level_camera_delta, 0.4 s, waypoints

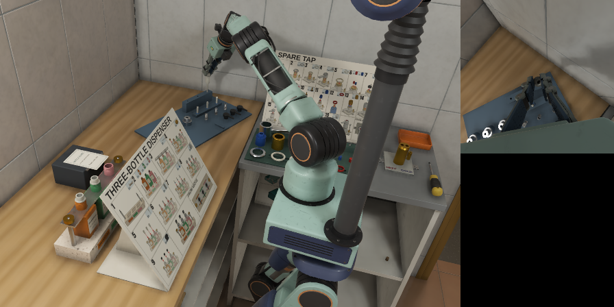R -41 717 1622, -32 85 41, 79 0 62, 17. Base. Camera 1722, 4 57 82, 100 -7 0

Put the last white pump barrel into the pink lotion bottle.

R499437497500499500483 B500500500
